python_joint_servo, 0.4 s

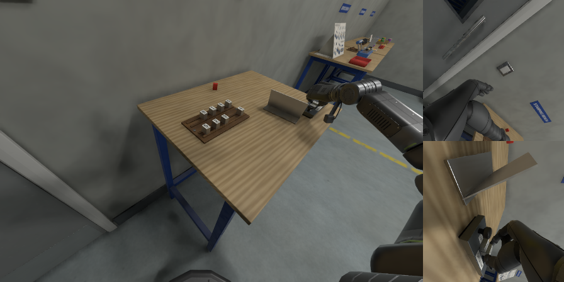R joints 112 86 -90 72 72 -39 -47, 564 -736 46, 28 -73 -62, 93 36 -1, 10, tips 17 27 125, 18 60 126, 6 45 63, -10 42 56, -22 42 51. L joints 126 57 -44 138 -109 94 -16, 416 147 349, 64 -76 -5, -73 -63 25, 96, tips 15 12 123, 21 -106 124, 4 -106 125, -13 -107 122, -28 -104 102. Torso joints 127. Base. Camera 204 -37 348, 62 -33 -71, -38 -92 10
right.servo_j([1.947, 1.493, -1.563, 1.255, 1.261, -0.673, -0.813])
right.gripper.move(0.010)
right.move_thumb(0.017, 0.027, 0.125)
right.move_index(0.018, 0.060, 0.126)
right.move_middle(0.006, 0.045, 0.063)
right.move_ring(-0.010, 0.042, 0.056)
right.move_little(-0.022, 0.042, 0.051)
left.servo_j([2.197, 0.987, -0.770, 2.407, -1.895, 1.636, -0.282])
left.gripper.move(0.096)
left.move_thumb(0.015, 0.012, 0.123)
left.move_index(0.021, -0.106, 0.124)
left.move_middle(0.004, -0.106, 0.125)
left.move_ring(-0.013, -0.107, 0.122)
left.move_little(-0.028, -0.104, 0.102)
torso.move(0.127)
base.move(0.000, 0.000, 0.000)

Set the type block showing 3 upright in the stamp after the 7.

right.servo_j([1.935, 1.505, -1.567, 1.284, 1.239, -0.662, -0.779])
right.gripper.move(0.000)
right.move_thumb(0.020, 0.049, 0.118)
right.move_index(0.019, 0.038, 0.117)
right.move_little(-0.021, 0.042, 0.051)
